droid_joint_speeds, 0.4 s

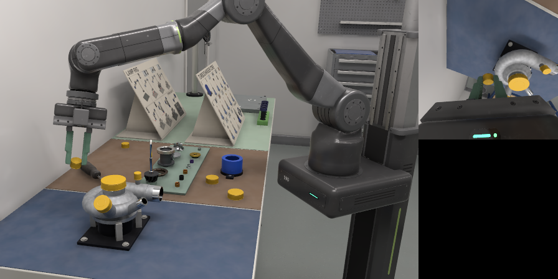R joints 3 57 44 15 69 -89, 775 -50 168, 19 23 -95, -97 16 -16, 23. Torso joints 482. Camera 890 879 507, -41 -86 -30, -90 43 2

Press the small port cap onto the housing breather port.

[-0.47, -0.41, 0.74, -0.65, -0.48, 0.21, 1.00, 0.000]
